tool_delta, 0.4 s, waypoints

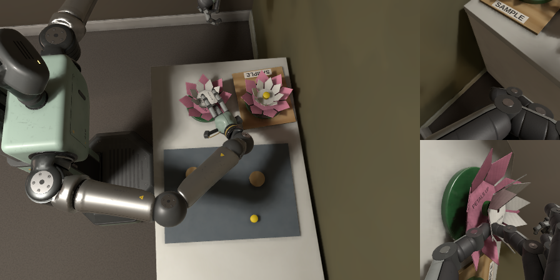R 12 1210 517, -41 51 75, -25 -86 45, 0, tips 0 -7 144, 23 78 145, 0 7 146, -23 78 145. L 44 1183 915, 53 76 -36, -68 13 -73, 0, tips 0 8 133, 23 39 43, 0 15 56, -23 40 39. Base. Camera 1291, 0 95 31, 100 0 0

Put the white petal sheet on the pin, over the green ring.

R499498501500500500500t500509495i500500500m500485493r500500500 L500500500500500500500t500495499i500472478m500483468r500465480 B500500500
